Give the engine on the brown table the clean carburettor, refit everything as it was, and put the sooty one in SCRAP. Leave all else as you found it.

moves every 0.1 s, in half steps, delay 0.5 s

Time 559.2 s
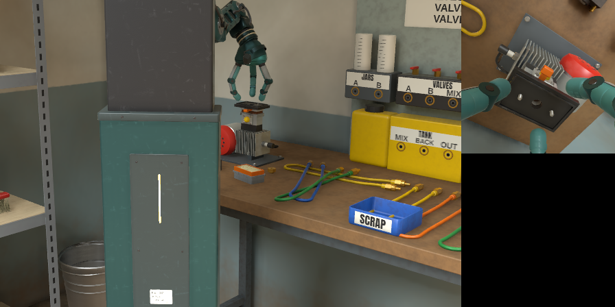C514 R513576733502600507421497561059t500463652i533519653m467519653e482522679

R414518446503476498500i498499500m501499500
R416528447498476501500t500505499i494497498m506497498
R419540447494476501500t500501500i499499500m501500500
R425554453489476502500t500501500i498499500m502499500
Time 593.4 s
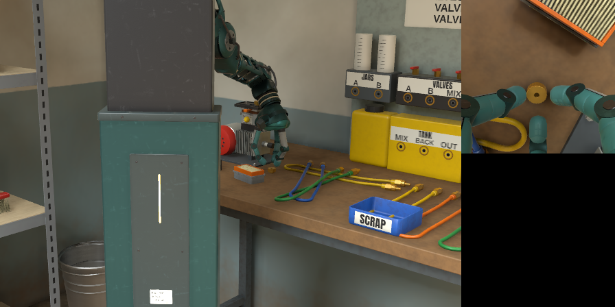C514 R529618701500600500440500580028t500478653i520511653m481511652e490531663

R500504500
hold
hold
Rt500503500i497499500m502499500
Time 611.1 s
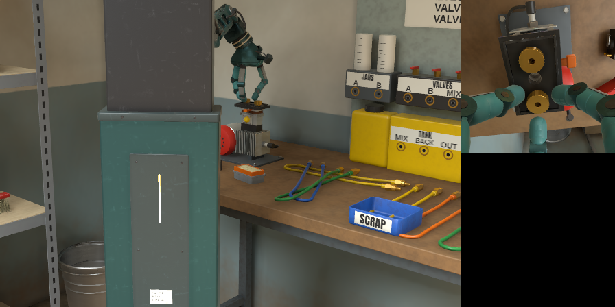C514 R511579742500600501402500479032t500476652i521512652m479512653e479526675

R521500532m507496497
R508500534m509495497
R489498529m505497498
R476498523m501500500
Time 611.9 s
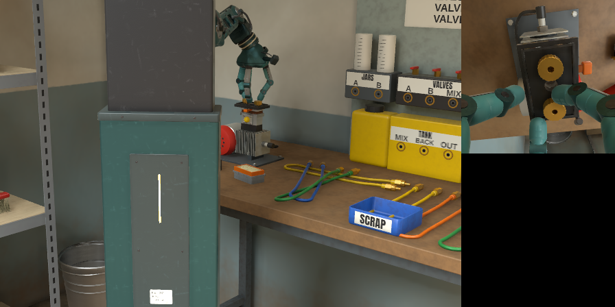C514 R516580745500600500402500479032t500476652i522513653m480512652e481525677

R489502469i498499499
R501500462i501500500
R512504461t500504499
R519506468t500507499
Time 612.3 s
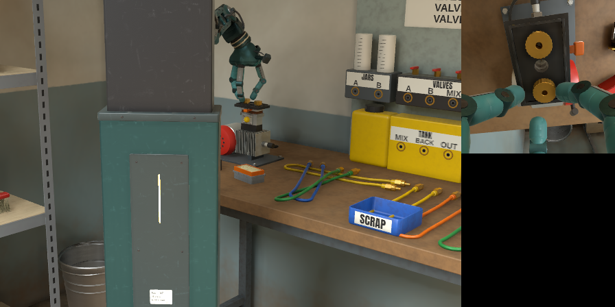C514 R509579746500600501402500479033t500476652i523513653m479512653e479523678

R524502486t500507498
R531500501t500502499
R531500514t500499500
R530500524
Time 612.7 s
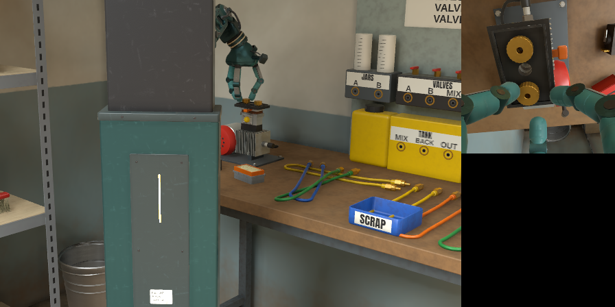C514 R508579741501600501402501478034t500470654i520511652m479512653e477528673

R520502530m506497498
R507500533m507496497
R486498529
R474498522m501500500
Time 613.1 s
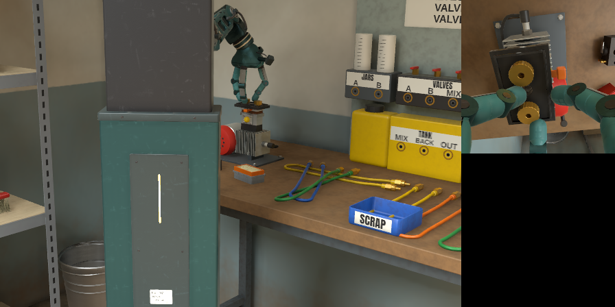C514 R512579739500600501402500478034t500477652i520512652m475515654e479529671

R464500514
R460500507m499501501
R466502494i492496498
R476502479i494497498
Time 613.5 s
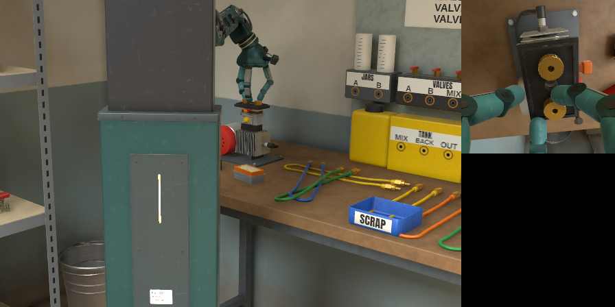C514 R516579745500600500402500479032t500476652i521512653m479512652e481524677

R491500468i499499500
R503500461
R514504460
R519504468t500507498
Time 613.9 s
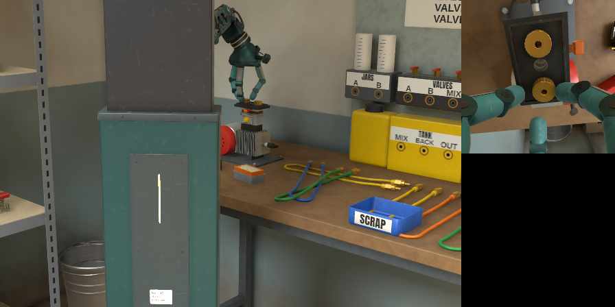C514 R509579746500600501402500479033t500476653i523513653m479512652e479523678

R527500487t500507498
R532500503t500502499
R531500517t500499500
R529502527
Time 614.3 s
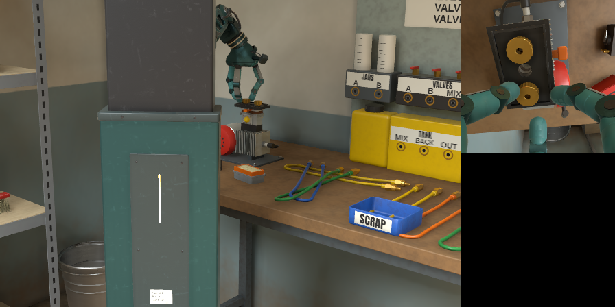C514 R508579741500600501402501478035t500470654i520512652m479512652e477528673

R518502531m506496498
R505500532m507496498
R485498527m503498499
R473498520m501500500
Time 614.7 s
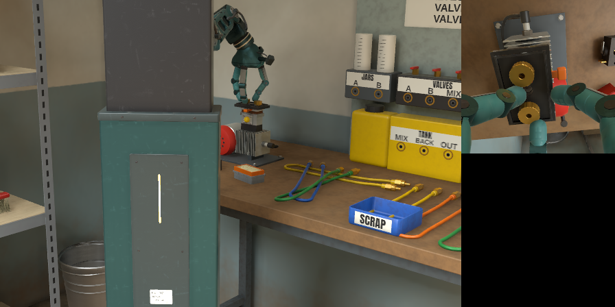C514 R513579739500600501402500478034t500477652i520512653m474515654e479529671

R461500513i498499499m499501500
R459500505i494497498
R467502491i492496497
R480502477
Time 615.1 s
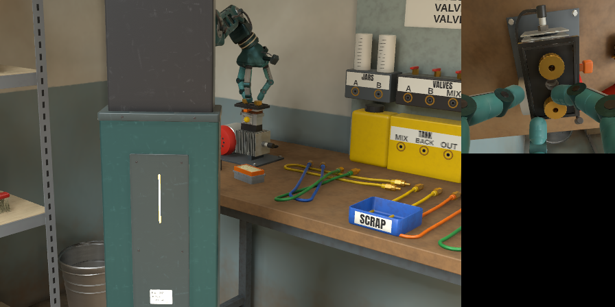C514 R516579745500600500402500479032t500476652i522513653m480512652e481524677

R493500467i499500500
R503500461
R515504462t500505499i501501501
R522504471t500507498
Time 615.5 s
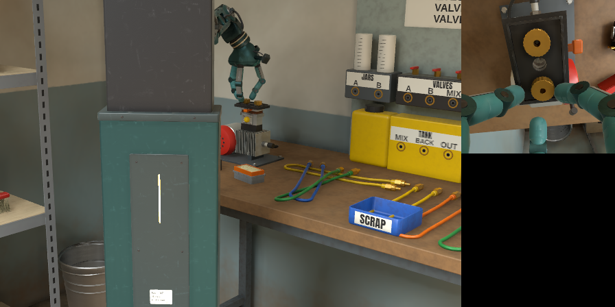C514 R509579746500600501402500479033t500476652i522513653m479512652e479524678

R528502489t500506498
R531502505t500501500
R530502520
R528502528
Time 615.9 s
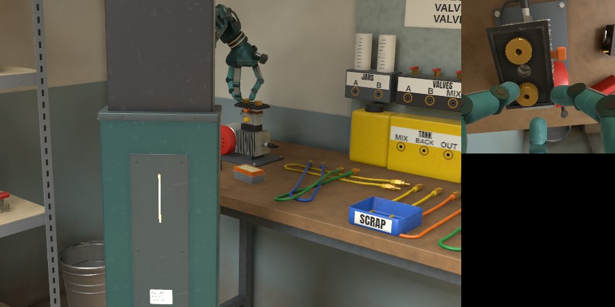C514 R508579741500600501402501478035t500470654i520512652m479512652e477528673

R517502529t500499500m506497499
R502500531m506496499
R484498528m502499500
R470498520
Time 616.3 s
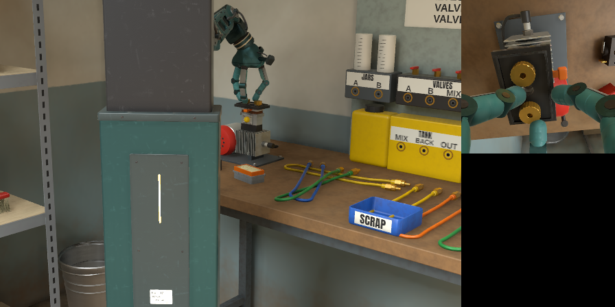C514 R512579739499600501402500478033t500477652i521512653m476514653e479529671

R460500511
R460500502i494496498
R469502490i492496497
R482502476i496498498
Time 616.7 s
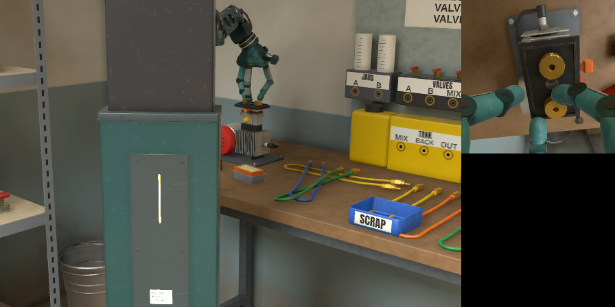C514 R516579745499600500402500479032t500476652i521512653m479512652e481524677

R497500467i499500500
R505500460i501501501
R515504462t500504499
R522506471t500505499
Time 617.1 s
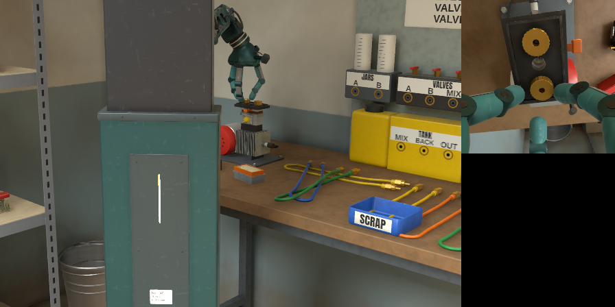C514 R508579746500600500402500479033t500476652i522513653m480512653e479524678

R530504492t500504499
R533502509t500501500
R531500522
R528502528
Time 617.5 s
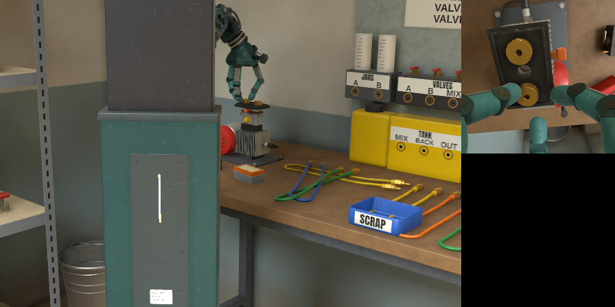C514 R508579741500600501402501478034t500473653i521512653m479512653e477528673

R515504530t500499500m506496498
R499502531m506496498
R481496527m502499499
R469496518
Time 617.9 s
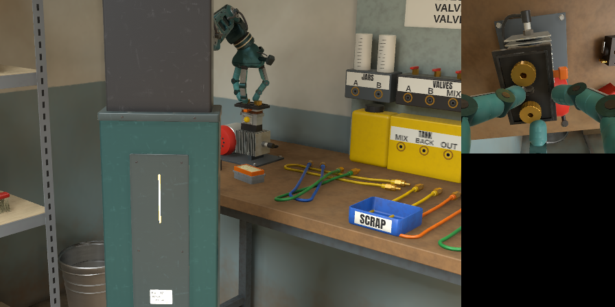C514 R513579739499600501402500478035t500477652i521512653m474515654e479529671

R459498510m499501500
R458500503i494496497
R481502495i493496497
R504502486
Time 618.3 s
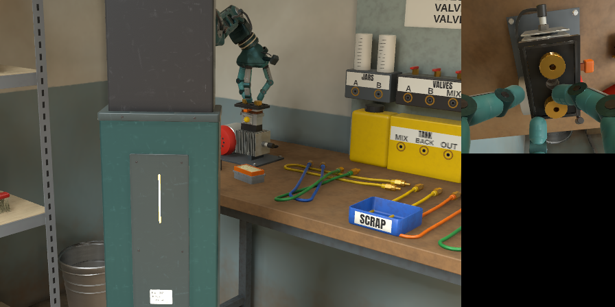C514 R516580745500600500402500479033t500476652i523513653m480512652e481524677

R519498480i500500501
R517496481
R507498489
R501500497
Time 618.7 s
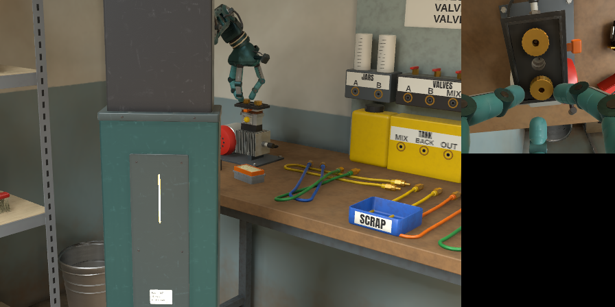C514 R509579746500600500402500479033t500476652i522513652m479512652e479524678

hold
hold
R502500499500458500500t500502500i498499499m502499500
R502500499500416500500t500505499i493496497m506497498
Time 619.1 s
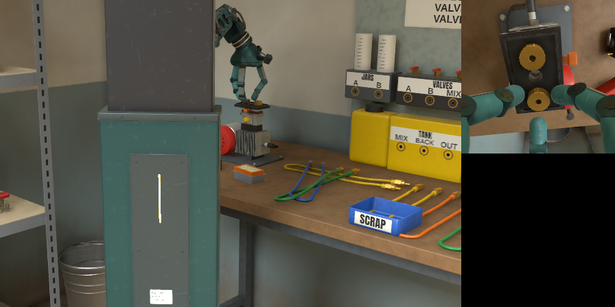C514 R511579743500600501402500479032t500476652i521512653m479512652e479526675

R501500497500396500500t500517492i477487487m521488488
R500498500502402499500t500504499i495497498m505497498
R502502499502436499500t500497502i505503503m496502503
R504506502t500490505i509505505m491505505
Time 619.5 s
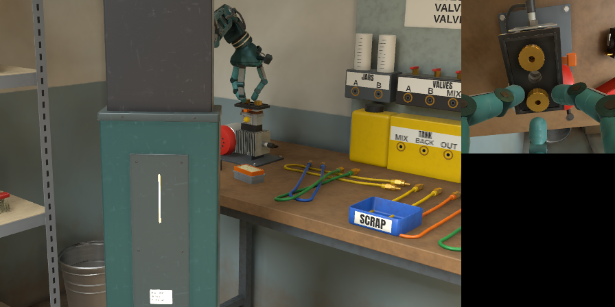C514 R511579743500600500403500476032t500476652i521512653m479512652e479526675

Rm493504504
Rt500498501i502501501m497502501
hold
Rm501500500
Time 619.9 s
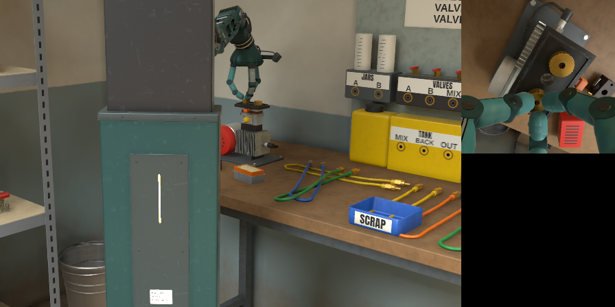C514 R511579742500600500440500420011t500486649i512507649m488507648e481531667

hold
hold
Rt500506500i495497500m505497500
hold
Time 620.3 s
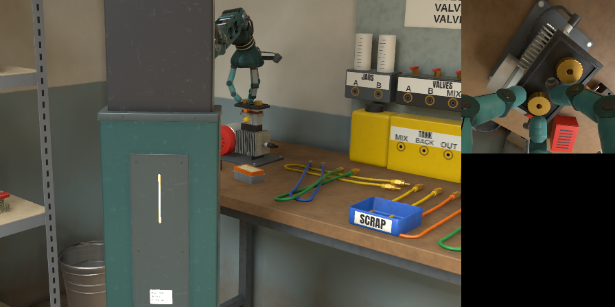C514 R512580743500600500444500417029t500477653i519511653m480511653e481532666

Rt500506500i495497500m505497500
Rt500504499m501499499
Rt500506497i493496496m508496496
Rt500511494i487492492m514492492
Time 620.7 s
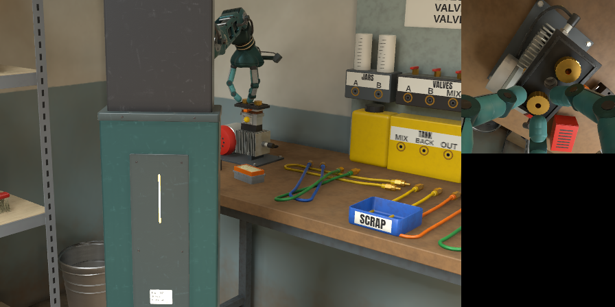C514 R512580743500600500444500417027t500478653i519511653m481511653e481532666

Rt500514492i482490489m519489489
Rt500509495i488493493m513492493
R498498501500524500500t500509496i489494494
R498498501500568500500
R498498501500602500500
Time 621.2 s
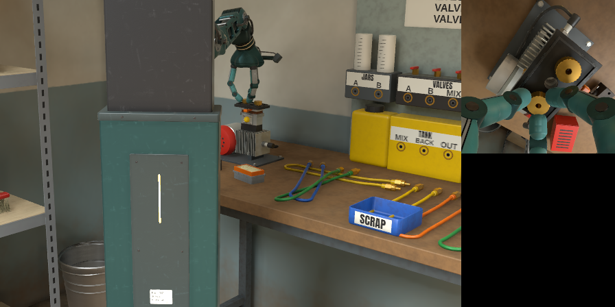C514 R512580743500600500444500417019t500483653i515509653m484509653e481532666

R498500501500614500500t500510496i488493494
R498498501500616500500t500511495i486492493m515491492
R498498501500616500500t500512494i484491491m516490491
R498500501498616501500i483490490m517490490
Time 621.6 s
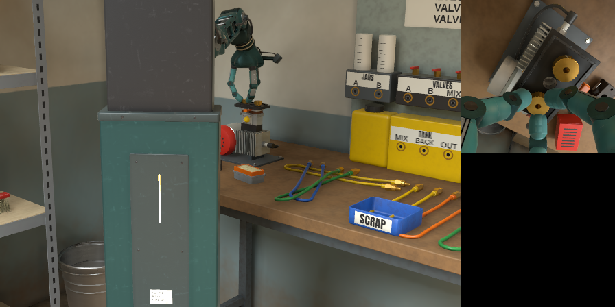C514 R512580743500600500434500425017t500483652i514508652m485509653e481532666

R498500501497614499500t500513494i482490489m515491491
R499500498497592499500m514492492
R501498497498550501500
hold
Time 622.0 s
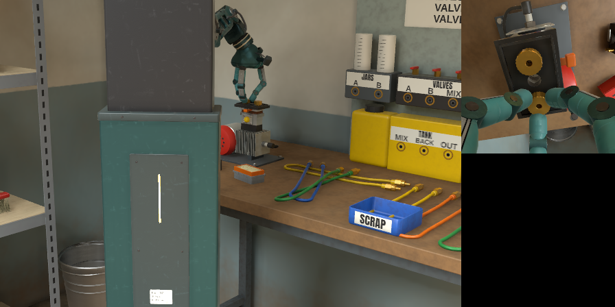C514 R512580743499600501400499496017t500484652i515509653m485509652e479526676

R500500500500502500500
hold
hold
R498500501t500507497i490494495m509495496
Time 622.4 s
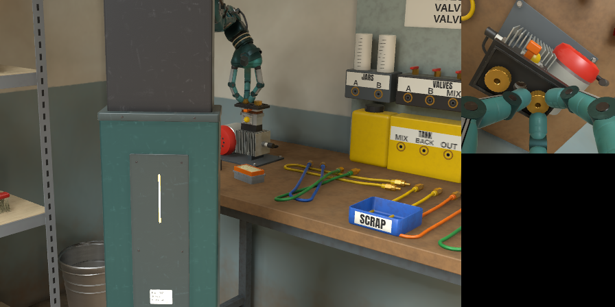C514 R511580743500600500421500562017t500483652i515509652m486508652e482511689

R498498501t500501500i499499500m501499500
Rt500499500i501500500m499500500
R500498500t500499500i501501500m499501500
R500484500t500498499i502501499m498501499
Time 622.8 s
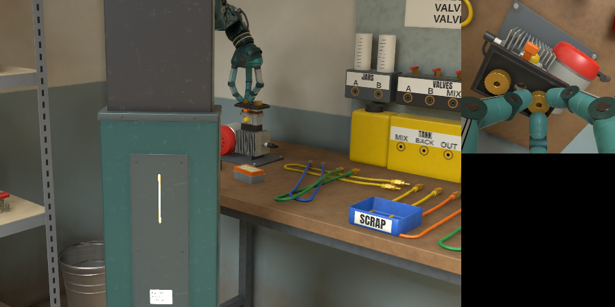C514 R512580743500600501423500564016t500484652i515509652m486508652e483509691

R501470497t500498499m498501499
R501462486502498499500t500492500i507504500m493504500
R501464469503496498500t500487500i511506500m488507501
R498480453510492497500t500483500i515508500m485509501
R498494441515488494500t500482500i516509500m483510500
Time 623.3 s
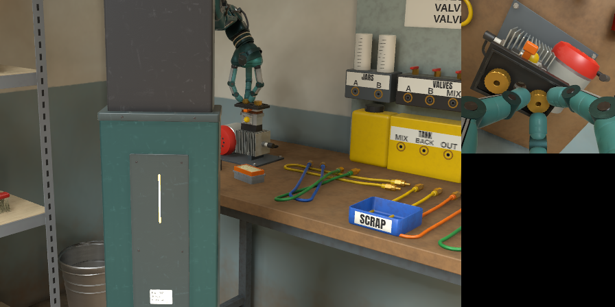C514 R511579743500600501423500564020t500482653i517510653m484509652e483509691

R497500435517486490500t500486500i512507500
R498502420511480491500
R499506406500472496500
R499512399492466498500
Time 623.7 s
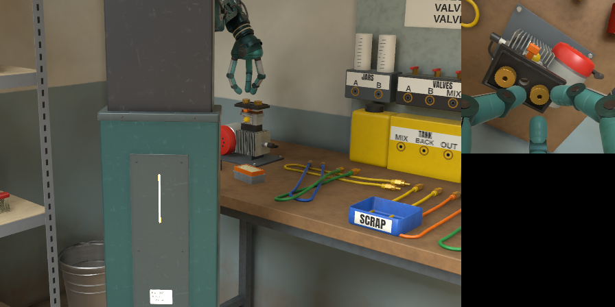C514 R512572740501600502422499563033t500475653i522513652m479512652e482516686

R498520397490464499500
R500532401488464500500
R499544406488464500500
R498560416489464502500
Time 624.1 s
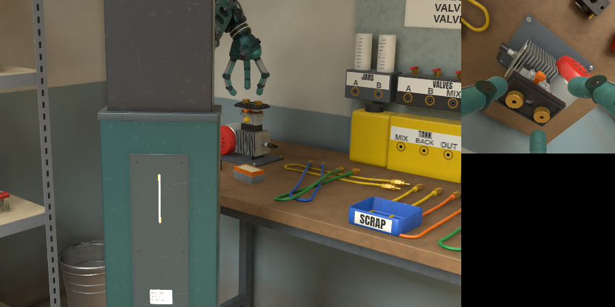C514 R511571727505599513416497554069t500456653i537521652m463521652e478532667

R499572427490466503500
R499584443494466501500
R499594454496466500500
R498598469498470501500
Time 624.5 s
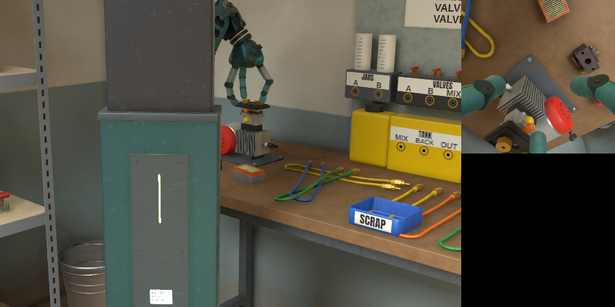C514 R511575705503600508405501531072t500456652i538522652m462522652e474541647

R500596479498478501500
R499578491500486500500
R500556496
R500530500
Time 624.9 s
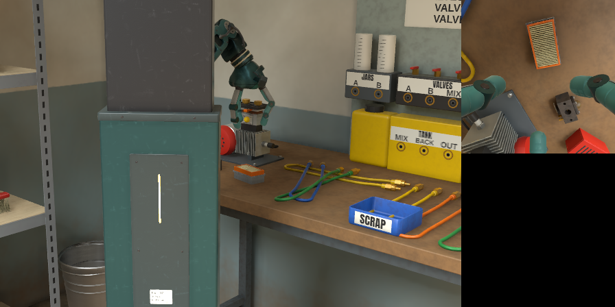C514 R511590690501600502400501506072t500456652i538522652m462522652e469545629

R500512500
hold
hold
R500518500t500505500i496498500m504498500
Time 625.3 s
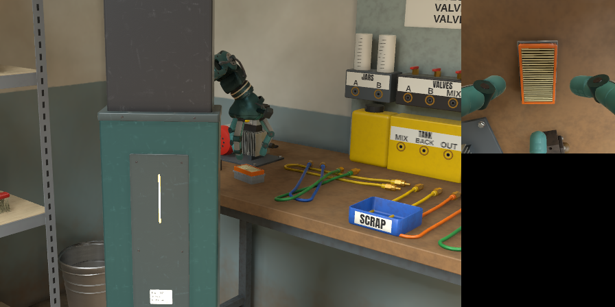C514 R511609685499600500401499488072t500456652i538522652m462522652e467545623

R500536500
R501544502t500505500i496498500
R501542502t500505500i496498500m504498500
R500526500t500505500i496498500m504498500
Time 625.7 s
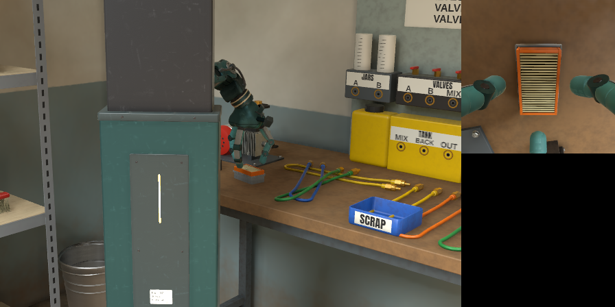C514 R511613685500600500401500488072t500456652i538522652m462522652e467545623

Rt500505500i496498500m504498500
Rt500505500i496498500m504498500
Rt500502500i496497500m504498500
R500500500t500499500i500500499m504498500
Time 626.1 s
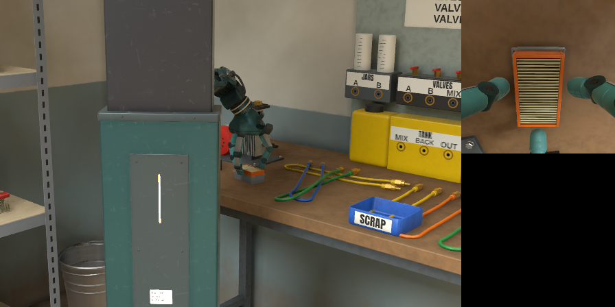C514 R511619685500600500401500488064t500460653i535520652m465520652e467545624

Rt500499500
Rt500504499i496498499
Rt500508498i491495498m506497498
Rt500511497i487493497m509495497
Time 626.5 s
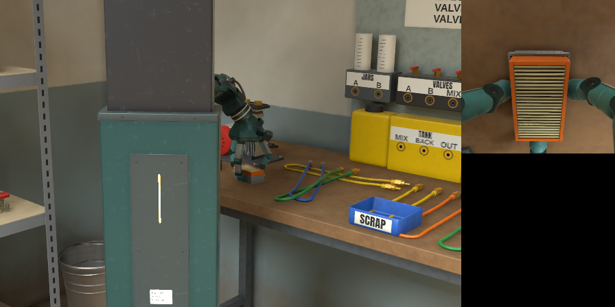C514 R511623685500600500401500488055t500465653i532518653m469518652e468545625

Rm509495496
hold
Ri488493496m507496497
R500498500
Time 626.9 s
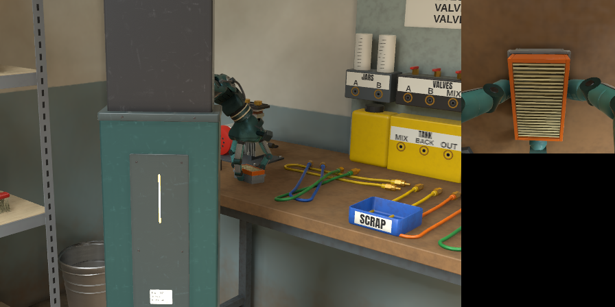C514 R511623685500600500401500488052t500465653i531518652m472516652e468545625

R500488500m506497498
R500474500
R499448503
R500424504500498500500
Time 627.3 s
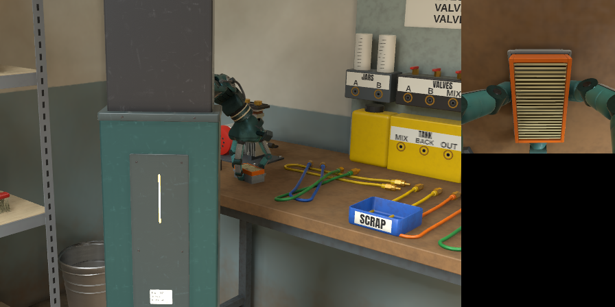C514 R511623685500600500401500488047t500468652i529517652m475515651e468545625

R502406511498496501500
R501400518498494501500
R502398531500490500500
R501402541500490500500
